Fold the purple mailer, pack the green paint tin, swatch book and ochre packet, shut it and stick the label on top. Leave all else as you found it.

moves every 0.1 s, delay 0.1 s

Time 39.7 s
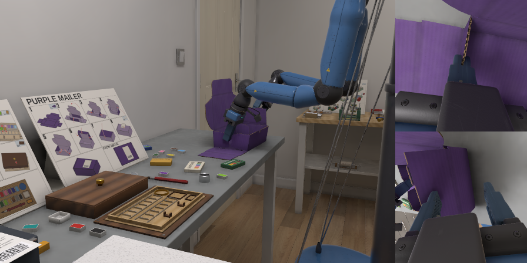C510 R572557678448579467540557572070e668519652 L534573620468593519549499587002e616518560

R500500500
hold
R500500499
R501499499
hold
hold
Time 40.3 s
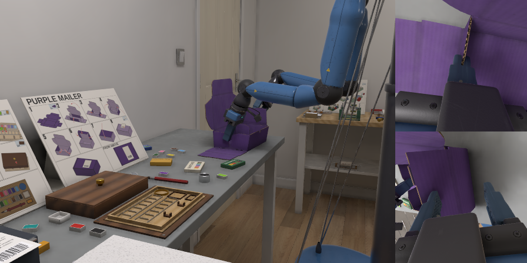C510 R573557678448578467540557572070e668519652 L534573620468593519549499587002e616518560

hold
R481500494502503503500
R464501488504505506500
R468508483504506508500 L501502500500500501500
R479517481505507508496 L502503500500501502500
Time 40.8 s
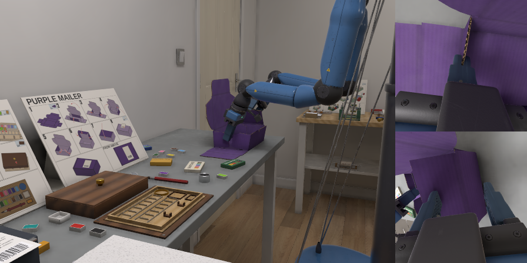C510 R562559674440576474540557572070e668519652 L534574620467592519549499587002e616518560

R486522482509507506500 L503503500501501502500
R490523486514506503488 L503503500501501502500
R494523491517503497500 L502503500501501502500
R497523493517500492483 L502503501501501502500
R497527494517500489500 L502503503
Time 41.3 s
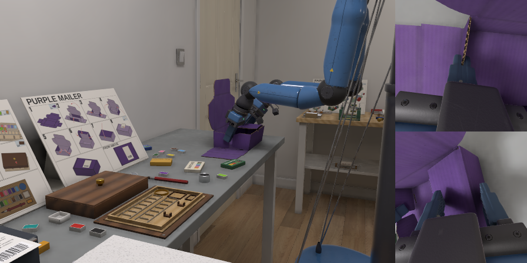C510 R557569668439579500545535582048e671518651 L534574619462590520547500588002e619518558

R497526494517500489490
R498519497515499490490
R500513499512499492490
R501508502510500494490
R502505504509501494490
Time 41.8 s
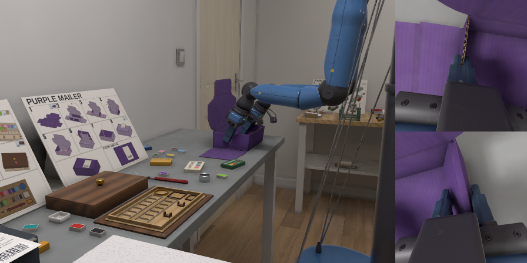C510 R558576668452584524548502588033e665518651 L534574619461590520546500589003e619518558

R503503505507501495490
R502501506506501496490
R502500508504501497490
R502500508502501499490
R501500505502501499490
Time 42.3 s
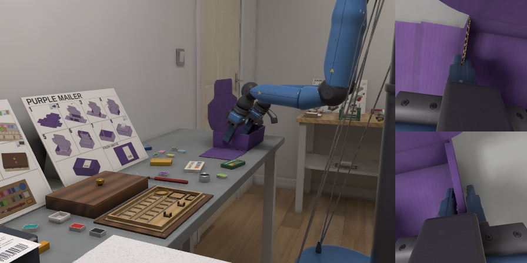C510 R560576672456585530547493588017e665518651 L534574620462590521547500588002e619518558

R499501503502502499492
R498501502502503499492
R498501501503503498492
R498501501503503498493
hold
hold
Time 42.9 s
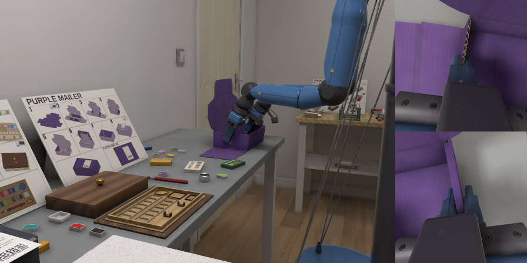C510 R560576672456585529546494588015e665518651 L534574620462590521547500588002e619518558

hold
hold
hold
R499501501501502499500 L501502501500501500540
R500500500500500500500 L500499500500501500540
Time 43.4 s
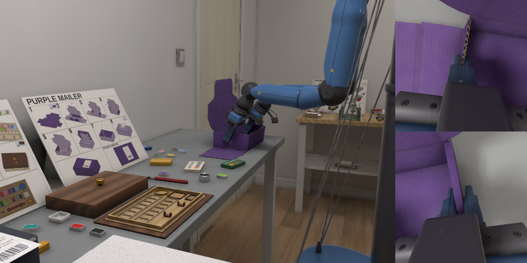C510 R560576672455585528546495589014e666518651 L534574620462590521547500588002e619518558

L506483497499502500540
L512468494499505500540
L509474495497519499540
L502489498493533498540
L497496501492539497529
